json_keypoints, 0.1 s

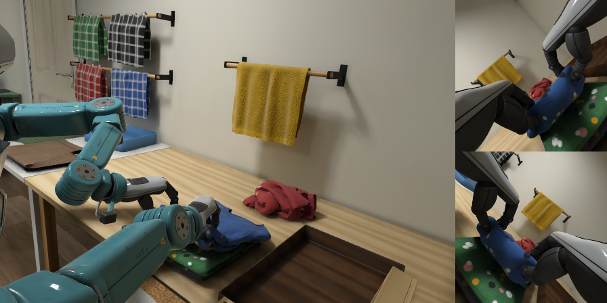R 612 -158 97, 37 37 -85, 61 59 53, 4, tips 19 40 122, 21 60 125, 5 59 124. L 553 -54 96, 51 15 -85, -81 -24 -53, 4, tips 13 -39 123, 22 -58 125, 4 -58 126. Base. Camera 398 -722 462, 39 88 -28, 92 -38 8
{"right": {"points": [567.3, -202.2, 198.9, 604.9, -164.9, 90.6, 619.6, -150.5, 103.3], "thumb": [19.1, 40.1, 122.2], "index": [21.0, 60.0, 125.0], "middle": [4.7, 58.5, 124.4]}, "left": {"points": [492.3, -71.9, 198.3, 543.3, -56.4, 90.1, 562.6, -50.7, 102.7], "thumb": [13.3, -39.3, 123.0], "index": [22.4, -57.8, 125.0], "middle": [4.3, -58.3, 125.9]}, "base": [0.0, 0.0, 0.000]}

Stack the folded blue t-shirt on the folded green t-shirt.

{"right": {"points": [558.9, -207.8, 189.8, 597.9, -168.1, 83.0, 609.8, -156.1, 93.7], "thumb": [17.8, 55.9, 115.6], "index": [20.5, 46.0, 119.7], "middle": [4.9, 53.5, 122.0]}, "left": {"points": [483.0, -76.0, 189.4, 536.7, -60.0, 82.8, 552.9, -55.1, 93.6], "thumb": [17.3, -58.9, 114.8], "index": [20.6, -43.8, 119.1], "middle": [4.4, -50.1, 121.8]}, "base": [0.0, 0.1, 0.000]}
